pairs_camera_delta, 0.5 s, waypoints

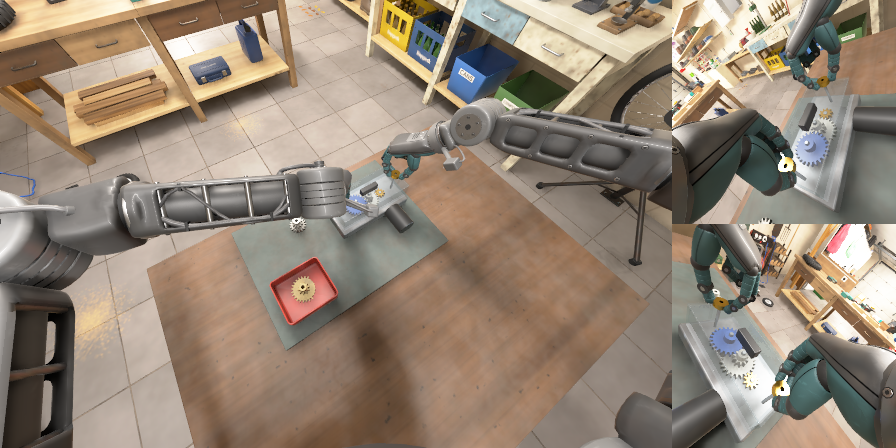R 161 -136 612, 0 45 89, -85 -47 23, 16, tips 15 31 124, 23 63 125, 6 62 124, -10 42 56. L 11 -51 569, 0 44 90, -16 88 -44, 16, tips 16 -31 124, 24 -62 125, 6 -62 124, -11 -43 56. Base. Head -8 64. Camera 598, 0 -44 -90

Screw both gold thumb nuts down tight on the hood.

R: position x=+0 y=+1 z=+1 rotation rx=+0.1 ry=+15.2 rz=+30.0 grip=-15 thumb thumb_x=+3 thumb_y=+16 thumb_z=-5 index index_x=-1 index_y=-7 index_z=-2 middle middle_x=+0 middle_y=-4 middle_z=-2 ring ring_x=+0 ring_y=-1 ring_z=+1 | L: position x=+0 y=-1 z=+1 rotation rx=+0.2 ry=+14.9 rz=+30.0 grip=-15 thumb thumb_x=+0 thumb_y=-15 thumb_z=-5 index index_x=-1 index_y=+7 index_z=-2 middle middle_x=+0 middle_y=+5 middle_z=-2 ring ring_x=+0 ring_y=+0 ring_z=+0 | base forward=+0 left=+0 turn_left=+0.0
